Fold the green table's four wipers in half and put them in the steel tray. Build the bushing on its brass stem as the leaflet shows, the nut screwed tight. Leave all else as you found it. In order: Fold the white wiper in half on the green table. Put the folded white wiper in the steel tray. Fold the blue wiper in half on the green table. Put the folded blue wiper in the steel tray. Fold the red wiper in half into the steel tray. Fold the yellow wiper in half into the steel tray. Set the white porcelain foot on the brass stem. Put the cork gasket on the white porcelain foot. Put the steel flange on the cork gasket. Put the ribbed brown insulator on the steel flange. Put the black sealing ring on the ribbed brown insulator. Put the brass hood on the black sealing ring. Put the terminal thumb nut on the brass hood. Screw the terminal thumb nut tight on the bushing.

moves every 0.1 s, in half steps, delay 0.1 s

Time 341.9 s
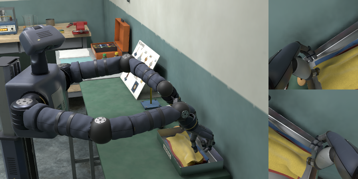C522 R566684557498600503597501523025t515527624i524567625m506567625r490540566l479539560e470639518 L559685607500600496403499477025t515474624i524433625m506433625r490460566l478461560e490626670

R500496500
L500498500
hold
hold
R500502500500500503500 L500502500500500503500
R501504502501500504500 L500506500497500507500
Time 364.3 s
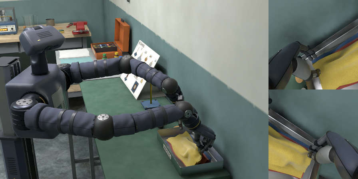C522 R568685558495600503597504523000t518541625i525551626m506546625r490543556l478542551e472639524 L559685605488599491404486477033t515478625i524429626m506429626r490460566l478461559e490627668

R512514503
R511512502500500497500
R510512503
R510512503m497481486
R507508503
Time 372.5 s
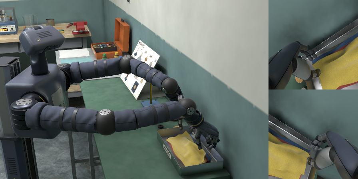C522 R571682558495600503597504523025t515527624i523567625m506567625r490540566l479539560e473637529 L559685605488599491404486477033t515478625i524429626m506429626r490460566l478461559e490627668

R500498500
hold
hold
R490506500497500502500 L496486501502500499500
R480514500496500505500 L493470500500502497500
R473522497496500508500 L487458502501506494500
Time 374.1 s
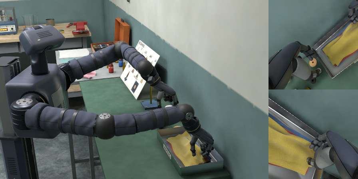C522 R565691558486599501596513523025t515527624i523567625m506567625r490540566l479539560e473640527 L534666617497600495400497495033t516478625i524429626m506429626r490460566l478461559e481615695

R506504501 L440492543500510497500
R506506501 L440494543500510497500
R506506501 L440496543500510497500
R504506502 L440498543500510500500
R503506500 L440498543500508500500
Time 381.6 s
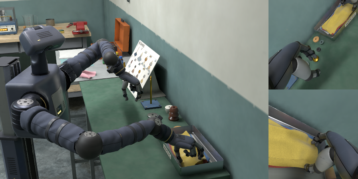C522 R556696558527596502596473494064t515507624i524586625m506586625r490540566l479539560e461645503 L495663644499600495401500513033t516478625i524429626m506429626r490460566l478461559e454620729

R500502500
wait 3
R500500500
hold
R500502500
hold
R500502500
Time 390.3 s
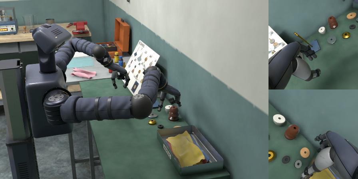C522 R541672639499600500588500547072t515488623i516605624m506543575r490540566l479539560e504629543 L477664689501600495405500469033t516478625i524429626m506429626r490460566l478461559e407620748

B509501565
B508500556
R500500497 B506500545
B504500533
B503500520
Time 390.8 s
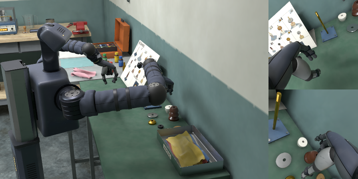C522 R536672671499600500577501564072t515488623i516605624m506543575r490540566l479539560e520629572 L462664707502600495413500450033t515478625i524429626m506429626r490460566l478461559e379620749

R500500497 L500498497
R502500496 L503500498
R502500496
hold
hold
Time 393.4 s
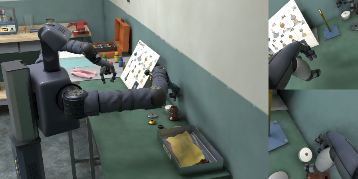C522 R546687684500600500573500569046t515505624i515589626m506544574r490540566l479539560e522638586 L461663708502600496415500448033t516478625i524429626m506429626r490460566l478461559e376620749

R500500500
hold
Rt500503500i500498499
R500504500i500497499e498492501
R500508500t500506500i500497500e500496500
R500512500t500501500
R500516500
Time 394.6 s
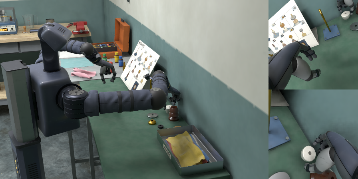C522 R546693684500600500573500569042t515508624i515585626m506544574r490540566l479539560e521640586 L461663708502600496415500448033t516478625i524429626m506429626r490460566l478461559e376620749

R500510500
R500506500
hold
hold
hold
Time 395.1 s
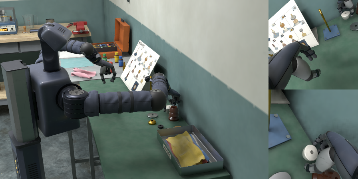C522 R547696684500600500573500569042t515508624i515585626m506544574r490540566l479539560e521642586 L461663708502600496415500448033t516478625i524429626m506429626r490460566l478461559e376620749

Rt500505500i500496500
hold
Rt500505500i500496500
Rt500504500i500495500
Rt500504500i500495500
Ri499495500
Rt500504500i499500500
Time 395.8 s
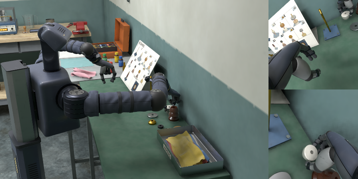C522 R547696684500600500573500569031t515515624i515579626m506544574r490540566l479539560e521642586 L461663708502600496415500448033t516478625i524429626m506429626r490460566l478461559e376620749

Ri500501500
Rt500499500i500498499
Rt501503500i501493499r500500499l500500499
Rt501508499i501489499m500500497r500500497l500500497
Rt501510499i501489499l501500497
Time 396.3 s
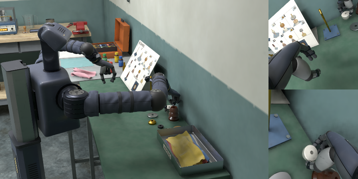C522 R547696683500600500573500569030t515516624i515578625m506544574r490540566l479539560e521642586 L461663708502600496415500448033t516478625i524429626m506429626r490460566l478461559e376620749

Rt500510499m500500497r500500497
Rt500510499i501489499m500500497r500500497l501501498
Rm500500497l501501498
Rm500500497r500500497l500500498
Rm500500497r500500497l500500498
R500492500
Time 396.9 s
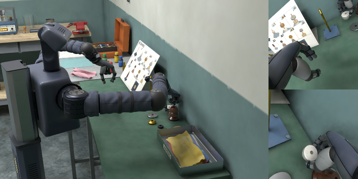C522 R547696684500600500573500569028t515517624i515576626m506544568r490540561l479540555e521641586 L461663708502600496415500448033t516478625i524429626m506429626r490460566l478461559e376620749

R500482500t501510499i501489498m500500497r500501497l500501498
R500464500
R497450500498500501500m500500497l500501498
R497436500
R497428502i501491499m500501498r500501499l500501499e498462501
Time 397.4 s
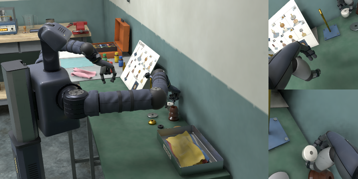C522 R546689683500600500573500569028t515516625i515575625m506544564r490541558l478541552e522639586 L461664708502600496415500448033t516478625i524429626m506429626r490460566l478461559e376620749

R496426505e497460502
R493424507e495460511
R491424509r500501499e494464509
R491426509e493462510
R488430511
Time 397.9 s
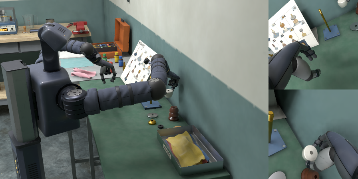C522 R545669685500600500573501569029t515517625i515576626m506545563r490542557l478542551e521629588 L461663708502600496415500448033t516478625i524429626m506429626r490460566l478461559e376620749

R484432516
R479434522
R469436529
R464442536
R460450541
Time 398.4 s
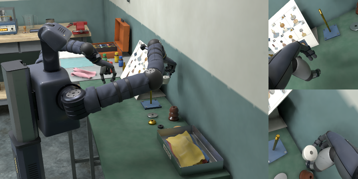C522 R540652690500600499573501569029t515517625i515576626m506545563r490542556l478542551e517620594 L461663708502600496415500448033t516478625i524429626m506429626r490460566l478461559e376620749

R459460542
R458472545e475476540
R457482546
R457486546
R462490540
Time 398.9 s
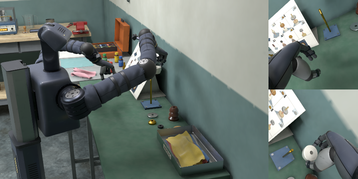C522 R529642702500600499573501569029t515517625i515576626m506545563r490542556l478542551e511613606 L461663708502600496415500448033t516478625i524429626m506429626r490460566l478461559e376620749

R470494531
R481498518
hold
R500500500503500500500
hold
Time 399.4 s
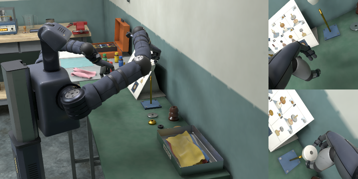C522 R522641709500600499573501569029t515517625i515576626m506545563r490542556l478542551e507612614 L461664708502600496415500448033t516478625i524429626m506429626r490460566l478461559e376620749

R502498499500500500500
R500498500
hold
R499502498
R499504498
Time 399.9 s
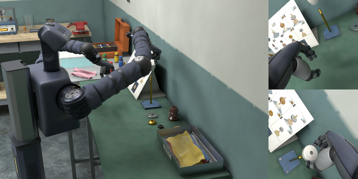C522 R522641709499600500573501569029t515517625i515576626m506545563r490542556l478542551e507612613 L461664708502600496415500448033t516478625i524429626m506429626r490460566l478461559e376620749

R499508498
R500512500
R500516500
R499520498
R499520498
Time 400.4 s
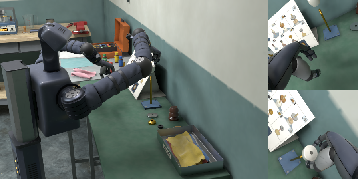C522 R522644709500600500573500569029t515517625i515576626m506545563r490542556l478542551e508614613 L461664708502600496415500448033t516478625i524429626m506429626r490460566l478461559e376620749

R497518500
R497512500
R499510498
R500506500
hold
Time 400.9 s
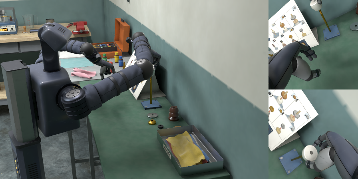C522 R522648709500600500573500569029t515517625i515576626m506545563r490542556l478542551e509616612 L461664708502600496415500448033t516478625i524429626m506429626r490460566l478461559e376620749

hold
hold
R499502498
R499506498e500496497
R502508499
R502508499500500497500
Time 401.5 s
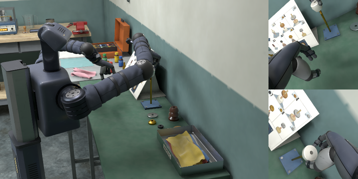C522 R522650709499600500573501569029t515517625i515576626m506545563r490542556l478542551e509616612 L461664708502600496415500448033t516478625i524429626m506429626r490460566l478461559e376620749

R500510500
R500510500
R499510498
R500510497
R502510499
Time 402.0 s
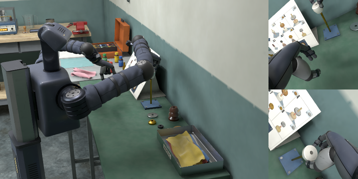C522 R522653709501600500573500569029t515517625i515576626m506545563r490542556l478542551e510617612 L461664708502600496415500448033t516478625i524429626m506429626r490460566l478461559e376620749

R500510500
R500510500
R500510500
R499508498
hold
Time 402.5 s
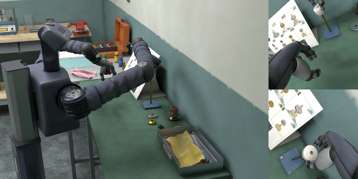C522 R522655709501600500573499569029t515517625i515576626m506545563r490542556l478542551e510619611 L461663708502600496415500448033t516478625i524429626m506429626r490460566l478461559e376620749

hold
hold
hold
R500502500502500503500
R500508500503500505500
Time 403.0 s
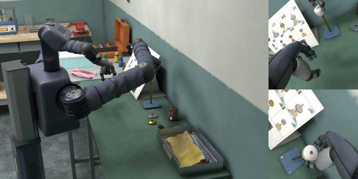C522 R522656709501600500573500569028t515517625i515576626m506545563r490542556l478542551e510619611 L461664708502600495415500448033t516478625i524429626m506429626r490460566l478461559e376620749

R502514499506500505500
R502516499507500507500
R502514496510500510500
R500512497513500511500
R502510496513500511500
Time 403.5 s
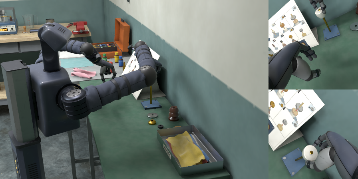C522 R522660709494600506573500569028t515517625i515576626m506545563r490542556l478542551e513623608 L461664708502600496415500448033t516478625i524429626m506429626r490460566l478461559e376620749

R502510496511500512500
R502510499511500512500
R502508499513500511500
R500508497513500511500e510514480
R502510496514500512500
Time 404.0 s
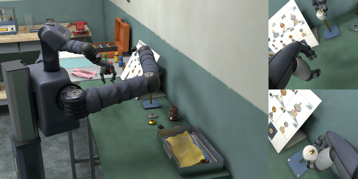C522 R522663709484597517573500569028t515517625i515576626m506545563r490542556l478542551e516629603 L461664708502600496415500448033t516478625i524429626m506429626r490460566l478461559e376620749

R503510498515500514500
R503510498515500514500
R502510499513500511500
R500510497510500510500
R499512498507500507500
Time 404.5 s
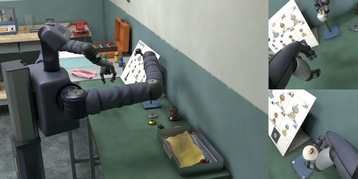C522 R523665708474592529573500569028t515517625i515576626m506545563r490542556l478542551e519635597 L461664708502600496415500448033t516478625i524429626m506429626r490460566l478461559e376620749

R500514500
R500520500501500502500
R500522500501500502500
R500522500
R500522500
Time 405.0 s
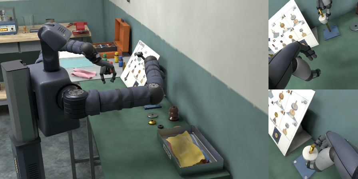C522 R523670708470590532573500569028t514517625i515576626m506545563r490542556l478542551e519639596 L461664708502600496415500448033t516478625i524429626m506429626r490460566l478461559e376620749

R500518500
R500512500
hold
hold
hold
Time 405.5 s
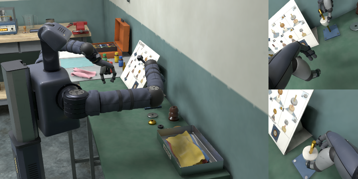C522 R523674708470590532573500569028t514517625i515576626m506545563r490542556l478542551e519641595 L461663708502600496415500448033t516478625i524429626m506429626r490460566l478461559e376620749

R500504500
R500510500
R499516498
R499520498e501504494
R498526501
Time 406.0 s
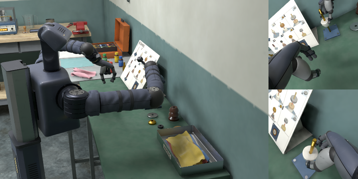C522 R523677708470590532573500569028t514517625i515576626m506545563r490542556l478542551e519642595 L461664708502600496415500448033t516478625i524429626m506429626r490460566l478461559e376620749

R498526501
R500528500
R500526500
R500528500
R497528500
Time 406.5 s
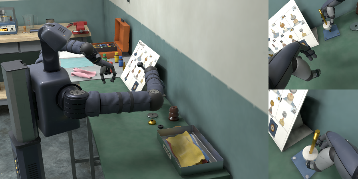C522 R523684708470590532573500569028t514517625i515576626m506545563r490542556l478542551e519645595 L461663708502600496415500448033t516478625i524429626m506429626r490460566l478461559e376620749

R497524500
R500522500
R500518500
R500512500
hold
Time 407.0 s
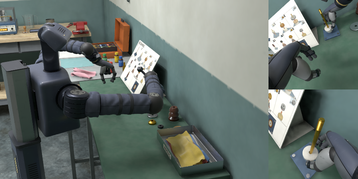C522 R523690708470590532573500569028t514517624i514576626m506545563r490542556l478542551e519649595 L461663708502600496415500448033t516478625i524429626m506429626r490460566l478461559e376620749

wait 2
R500500500
R500504500
R500506500
R499506498499500498500
R499504498
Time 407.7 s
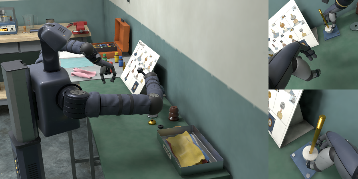C522 R523692708470590532573500569028t514517624i514576626m506545563r490542556l478542551e519650595 L461663708502600496415500448033t516478625i524429626m506429626r490460566l478461559e376620749

R498504501
R498506501
R500506500
R499506498
hold
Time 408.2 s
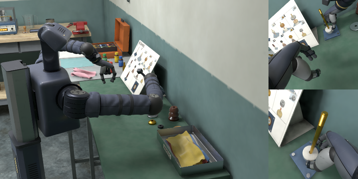C522 R523693708471590531573500569028t514517624i515576626m506545563r490542556l478542551e518651595 L461663708502600496415500448033t516478625i524429626m506429626r490460566l478461559e376620749

hold
R500500500
hold
hold
hold
R500500500
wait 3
Rr499501500
Rt500504499i501495499
Rt500499500i500501500r500499500
Rt500498500i500502500r501499500
Rt500497500i500503500
Rt500496500i500504500
Rt500492500i500508500m500499503r500499502l500499502
Rt500494500i500506500m500499507r499499504l501498503
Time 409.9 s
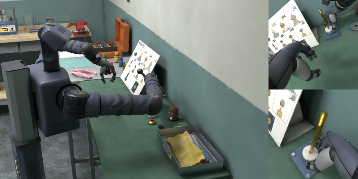C522 R523693708471590531573500569033t515514624i515580625m506545563r491542556l478542551e518651595 L461663708502600496415500448033t516478625i524429626m506429626r490460566l478461559e376620749

Rm500499509l501498506
Rr500499506
Rm500500505l500500503
Rr500500504l500500502
Rr500500502l500500502
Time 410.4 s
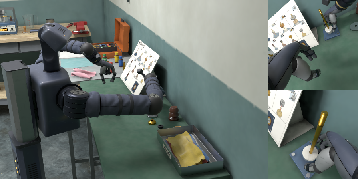C522 R523693708471590531573500569042t515508624i515586625m506543572r490540563l479540557e518651595 L461663708502600496415500448033t516478625i524429626m506429626r490460566l478461559e376620749

Rr500500502
Rm500500501
Rt500499500i500501500
R500498497t500498500i500502500
R504494495
R507486493498500501500
R511476487
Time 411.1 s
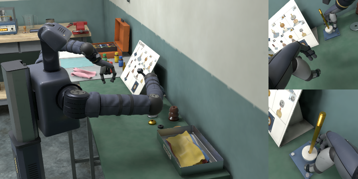C522 R523692708471590531573500569044t514506624i515587626m506543574r490540566l479540559e519650594 L461663708502600496415500448033t516478625i524429626m506429626r490460566l478461559e376620749

R513470483
R515468480
R515466477499500498500
R516466474498500497500
R514470475495500496500
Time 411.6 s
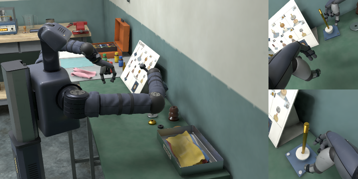C522 R527684702471591530573500568044t514506624i515587626m506543574r490540566l479540559e520647590 L461663708502600496415500448033t516478625i524429626m506429626r490460566l478461559e376620749

R514474478495500496500
R512478482496498498500
R508486484498498497500
R506492488498500497500
hold
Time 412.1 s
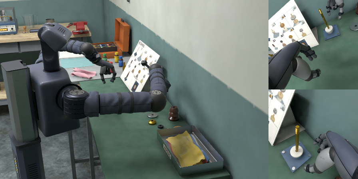C522 R530678697474593527572500569044t514506624i515587626m506543574r490540566l479540559e521643586 L461663708502600496415500448033t516478625i524429626m506429626r490460566l478461559e376620749

R500498500
hold
hold
R503498493499500498500
R507492483498500497500
